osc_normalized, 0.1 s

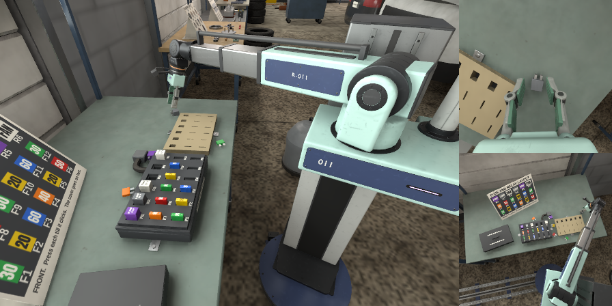R -109 -747 65, 26 -17 -95, -55 -84 0, 40. Base. Camera 646 -88 537, -71 -35 -62, -44 90 0

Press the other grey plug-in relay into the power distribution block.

[0.000, 0.000, 0.000, 0.000, 0.000, 0.000, 0.17, 0.000, 0.000, 0.000]
